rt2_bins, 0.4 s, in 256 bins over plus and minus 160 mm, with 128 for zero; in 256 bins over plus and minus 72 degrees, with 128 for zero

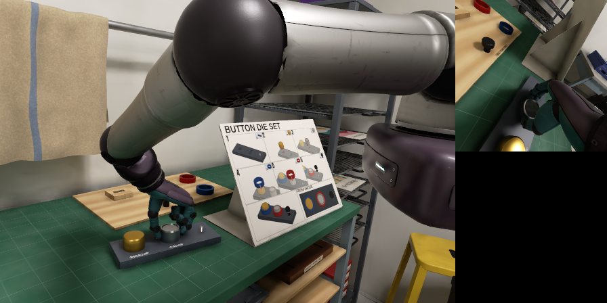R 513 -87 37, 1 0 -100, -60 -80 -1, 39, tips 15 20 124, 24 74 125, 6 74 125, -10 43 56, -22 42 51. Base. Camera 267 502 369, 21 -95 -22, -97 -23 7

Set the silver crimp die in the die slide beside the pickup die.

0 128 128 128 128 128 128 104 128 122 128 128 133 128 128 133 128 128 126 132 128 127 131 128 128 128
